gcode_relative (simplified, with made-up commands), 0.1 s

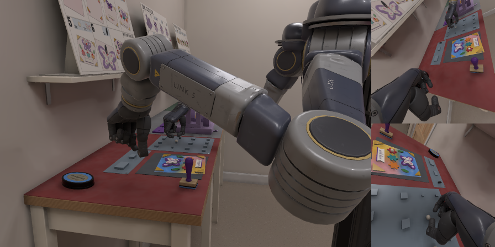R 504 -286 844, 1 0 -100, 64 77 1, 7, tips 17 31 106, 18 63 108, 6 43 74, -10 40 66, -22 39 59. L 467 233 948, 0 0 -100, -65 76 0, 12, tips 18 -28 107, 17 -67 108, 6 -43 74, -10 -40 66, -22 -39 59. Base. Camera 255 761 1144, 19 -96 -22, -98 -20 1

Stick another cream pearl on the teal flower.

T1 G91 G1 X-0.3 Y0.0 Z-3.5 A0.0 B0.0 C0.0 S6.9
T2 G91 G1 X0.0 Y0.0 Z0.0 A0.0 B0.0 C0.0 S12.4
